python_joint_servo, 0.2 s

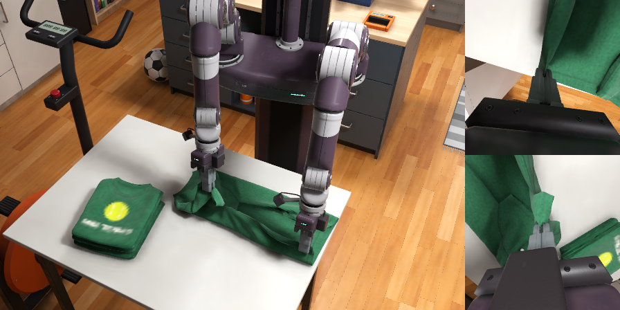R joints -10 41 14 117 -3 -8 -58, 441 -123 913, 27 5 -96, 91 -34 23, 4. L joints -1 58 12 91 1 4 79, 535 179 855, 25 -1 -97, -95 20 -25, 3. Torso joints 787. Base. Camera 1371 232 1984, -69 -21 -69, -28 96 -1
right.servo_j([-0.166, 0.719, 0.242, 2.049, -0.050, -0.144, -1.011])
right.gripper.move(0.004)
left.servo_j([-0.021, 1.008, 0.212, 1.587, 0.013, 0.078, 1.377])
left.gripper.move(0.003)
torso.move(0.787)
base.move(0.000, 0.000, 0.000)

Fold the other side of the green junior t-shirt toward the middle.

right.servo_j([-0.203, 0.709, 0.280, 2.158, -0.016, -0.322, -0.871])
right.gripper.move(0.006)
left.servo_j([-0.018, 0.950, 0.291, 1.625, -0.030, -0.024, 1.417])
left.gripper.move(0.000)
torso.move(0.783)
